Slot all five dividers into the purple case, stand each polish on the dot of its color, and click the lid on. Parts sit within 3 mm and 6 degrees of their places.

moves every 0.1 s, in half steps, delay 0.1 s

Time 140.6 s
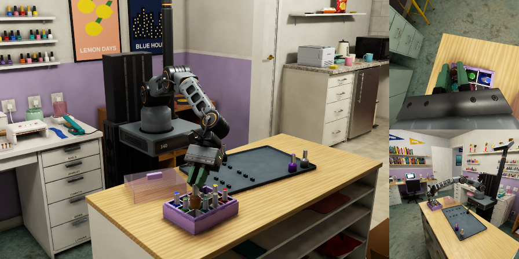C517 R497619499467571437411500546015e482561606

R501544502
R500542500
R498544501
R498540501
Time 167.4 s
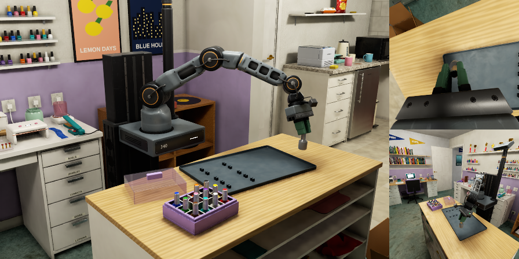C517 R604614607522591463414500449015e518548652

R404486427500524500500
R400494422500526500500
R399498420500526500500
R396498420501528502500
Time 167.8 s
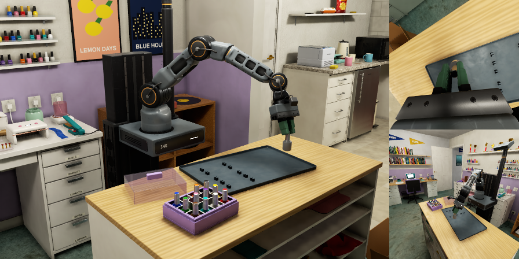C517 R583611591515590460406500465015e507537648

R396498420500528503500
R399496420498526501500
R399496420500526500500
R397498422500526500500
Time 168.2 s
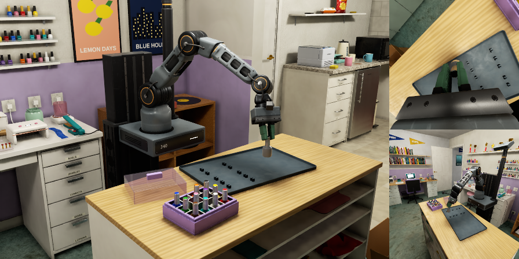C517 R561611574507590458401500485015e497531642

R397498422498526501500
R399498423498528501500
R397496422500528500500
R397498422500526500500
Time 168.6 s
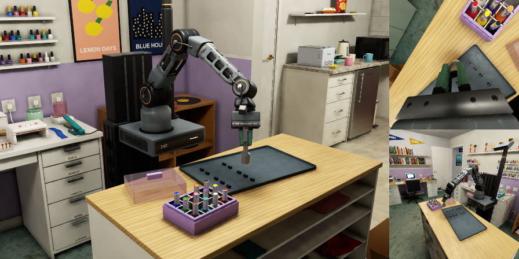C517 R538610558498590457400500505015e489529636

R400498422500526503500
R400496422500526503500
R399496420500526500500
R397498422500526500500
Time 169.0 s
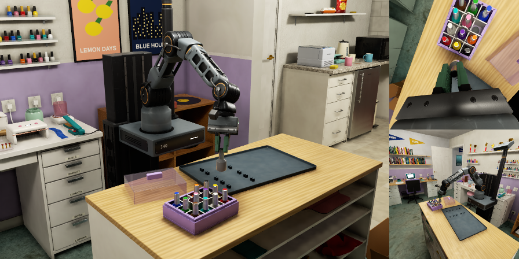C517 R516610541489591459403500525015e483531629

R401504426498526501500
R409512431498524501500
R428528446498518501500
R451542464498512501500
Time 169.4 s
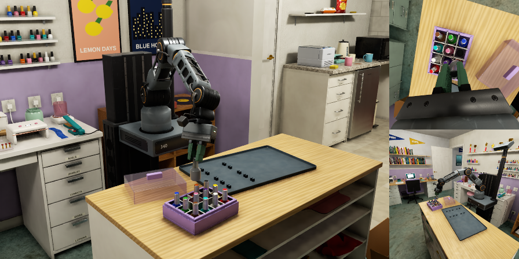C517 R496611525482591462409500542015e477536619

R477538482498506501500
R494524495500502500500
R497510500
hold
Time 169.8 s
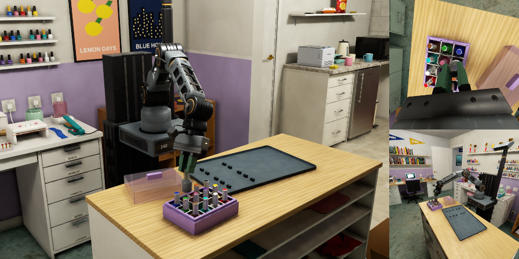C517 R491618522480590462411499546015e475541615

hold
R503500500
hold
R501506502
R500514503
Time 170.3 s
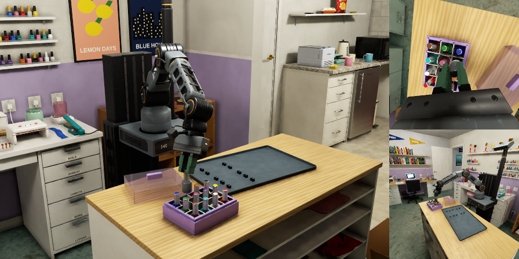C517 R491618522480590462411499546015e475541614

R501526502
R500536500
R500542500
R500542500
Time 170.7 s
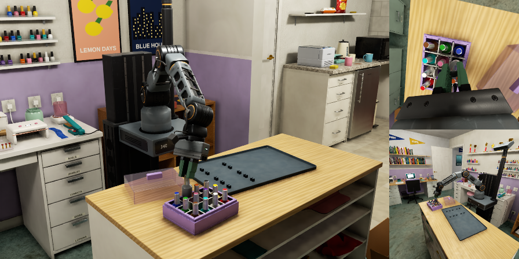C517 R491624522480590462411499546015e476543613

R501542502
R501540502
R498530501
R500518500
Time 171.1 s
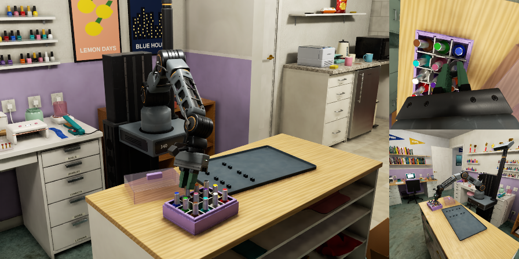C517 R491633522480590462411499546015e477547611

R500508500
hold
hold
R500500500500500500511
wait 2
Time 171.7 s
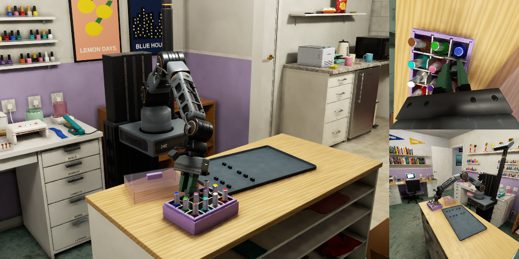C517 R491635522480590462411499546015e477548610

hold
hold
hold
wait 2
R500486500
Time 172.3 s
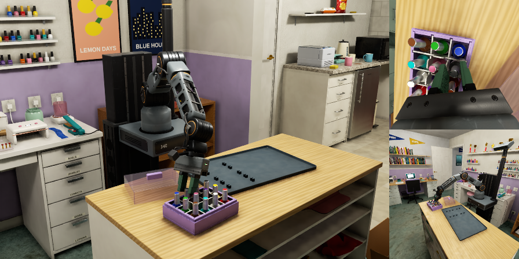C517 R491635522480590462411499546026e477548610

R498472501
R498460501500502500500
R496460505500504500508
R484474522500512500500
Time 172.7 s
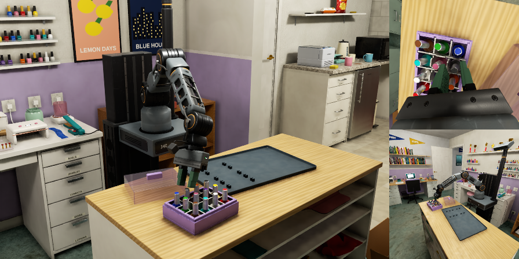C517 R491629522480590462412499547026e476546611

R464494546502522499500
R443506574502536499500
R427508593502548499500
R421508605502552499500
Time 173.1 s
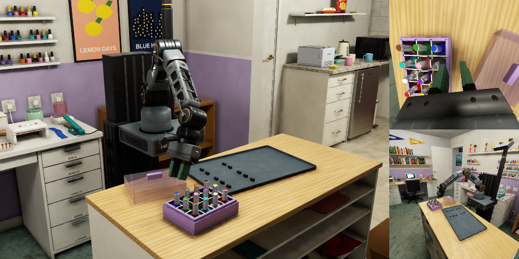C517 R481628535473591467423500564026e474538617

R418508608502554499500
R425508600503550500500
R437508586503544500500
R459506555501528502500
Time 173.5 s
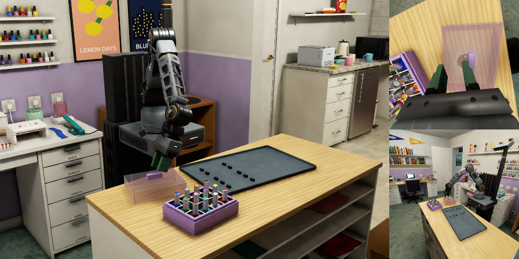C517 R465630557464591480452500588034e468528626

R479502528500516500500
R491500512
hold
hold
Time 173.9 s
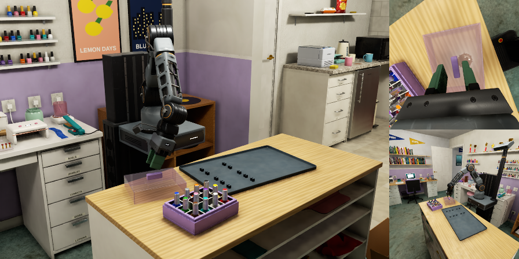C517 R461630563462591484461500592034e466525629

hold
R500508500
R500518500
R500532500
R500540500
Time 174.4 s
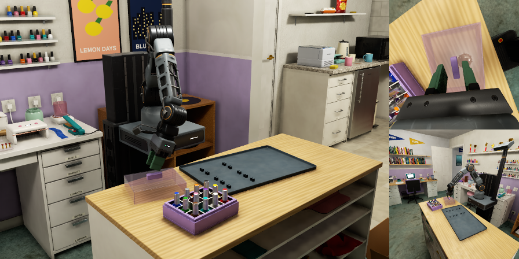C517 R461632563462591484461500592034e466526628

R500534500
R500522500
R500510500
hold
